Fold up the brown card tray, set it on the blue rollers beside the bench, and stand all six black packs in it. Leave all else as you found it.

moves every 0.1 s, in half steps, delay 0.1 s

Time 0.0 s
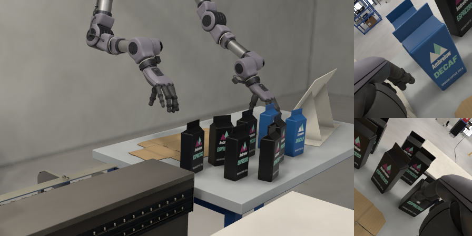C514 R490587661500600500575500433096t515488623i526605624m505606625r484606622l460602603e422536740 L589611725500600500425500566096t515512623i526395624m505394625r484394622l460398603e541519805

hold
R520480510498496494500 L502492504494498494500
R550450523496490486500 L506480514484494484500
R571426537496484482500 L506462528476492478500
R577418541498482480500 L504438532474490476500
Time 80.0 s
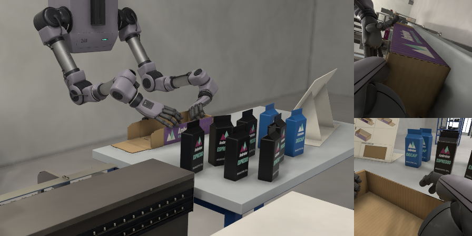C514 R488617719534582546588489454096t516462606i529632605m505633606r481633602l455625581e397598766 L529629755526580446574519564017t514469624i522437626m505437625r488437622l468436610e470596840

L498502508
R496506504 L500490506t501500500i500499500m500500501r500500499l500500499
L496462506504500504500t501502500i500499500m500499500r500499500l500499500
L490426506514500514500t500505500i500495500m500495500r500495500l499495500
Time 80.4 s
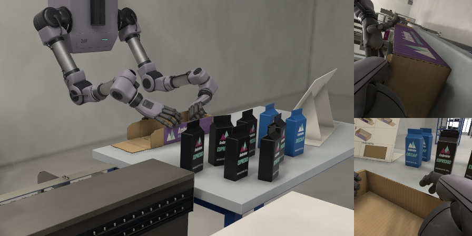C514 R488617719534582546588489454096t515462606i529632605m505633606r481633602l455625581e397598766 L529627756527580446575518564027t515474624i522432626m505432626r487432621l467432609e471597841

L486410498524498520500t500509500i501491500m500491500r499491500l498491500
L480418492532496522500t500511500i501490500m500490500r499490500l498490500
L472432482538494521500t500511500i501490500m500489500r499490500l498490500
L468450472540494519500t500511500i501489500m500489500r499489500l498490500
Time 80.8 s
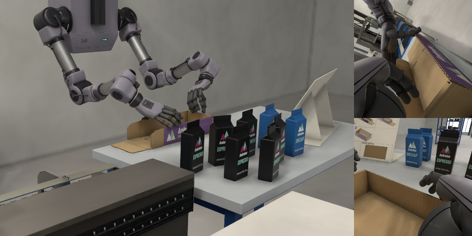C514 R488617719534582546588489454096t515462606i529632605m505633606r481633602l455625581e397598766 L526612756518590459572517568044t515482624i523424626m505424626r487423622l466423610e474592834

L461468459540494519500t500511500i501489500m500489500r499489500
L453486449540494519500t500511500i501489500m500489500r499489500l499494499
L449508443540494517500t500511500i501489500m500489500r499489500l498492497
L449528443538496515500t500511500i501490500m500489500r499490500l498490496
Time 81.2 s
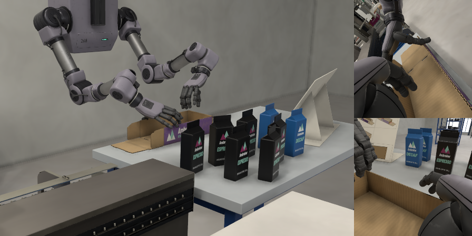C514 R488617719534582546588489454096t515462606i529632605m505633606r481633602l455625581e397598766 L516605748504599490566505575075t515498624i525408626m505408626r485408622l463411609e472583816

L461554459526496512500t500511499i501490499m500489500r499490500l498490495
L480578478512498506500t500509499i501493499m500491500r499491500l498491496
L494598496
L500600500500500500500r500498500l499496498
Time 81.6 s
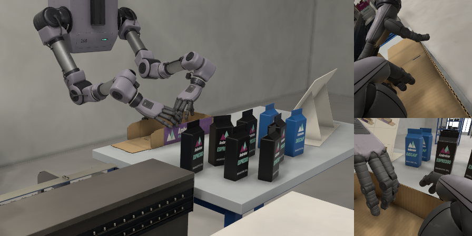C514 R488617719534582546588489454096t515462606i529632605m505633606r481633602l455625581e397598766 L510615741497600506565497576096t515510624i526396625m505395626r484396622l461402605e469575806

Rt498500499 L500580504
L498550506i500499500
L498530508
R496504502 L494536510m500501501
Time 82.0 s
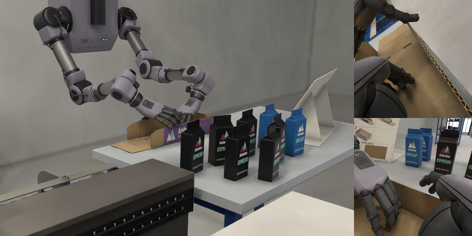C514 R488617719534582546588489454096t515462606i529632605m505633606r481633602l455625581e397598766 L510630741496600505565499576096t515512623i526395625m505392624r484394622l460398603e470576807

R492474498498498498500 L494538510m500502502
R486432496494492496500 Lm500503503
R478420488486480492500 Lm500504503
R468440482478470488500t501499500 Lm500505504
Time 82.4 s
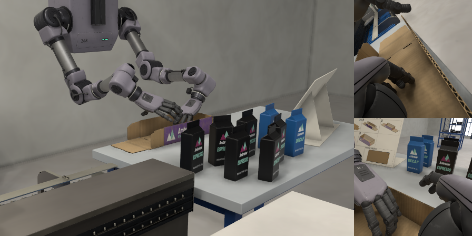C514 R487611719534583545589487457096t514463607i529632605m505633606r481633602l455625581e398598765 L510631742495600502566502575096t515513623i526394624m505391623r484394622l460398603e470578809

R460464479476464486500
R458474477476460486500 L492532508t500499500m500506505
R460480477476460486500
R460480477476462486500t501499499 Lm500506505
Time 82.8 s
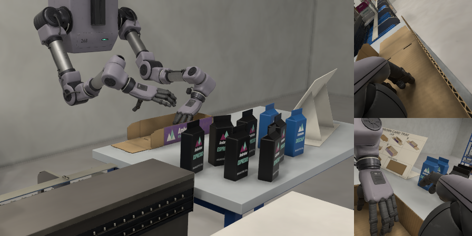C514 R480601713531587538595472488096t515463608i529632605m505633606r481633602l455625581e393597754 L510631742495600501566502575096t515513623i526395624m505392624r484394622l460398603e470578809

R460482479476462486500 Lt500498501
R460482479476462486500 Lm500507505
R470486484482472490500 Lm500507504
R484494492 Lm500507504
